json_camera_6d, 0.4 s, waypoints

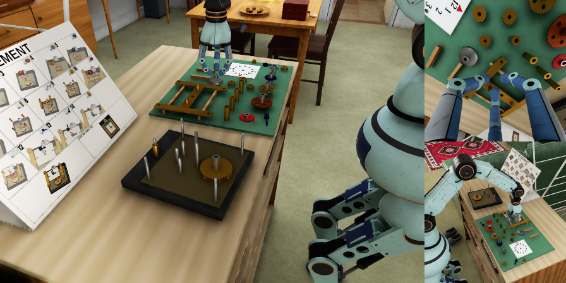R 11 -224 966, 0 80 60, -10 60 -79, 23, tips 0 -20 147, 17 9 146, -17 10 146. Base. Camera 500, -1 -79 -61
{"arm": {"position": [0.011, -0.224, 0.966], "rotation": [0.995, 0.055, -0.079, -0.096, 0.601, -0.794], "gripper": 0.023, "thumb": [0.000, -0.020, 0.147], "index": [0.017, 0.009, 0.146], "middle": [-0.017, 0.010, 0.146]}, "base": [0.000, 0.000, 0.000]}

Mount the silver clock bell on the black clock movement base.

{"arm": {"position": [0.012, -0.258, 1.030], "rotation": [0.979, 0.119, -0.163, -0.202, 0.596, -0.777], "gripper": 0.023, "thumb": [0.000, -0.019, 0.147], "index": [0.016, 0.009, 0.146], "middle": [-0.017, 0.010, 0.146]}, "base": [0.000, 0.000, 0.000]}
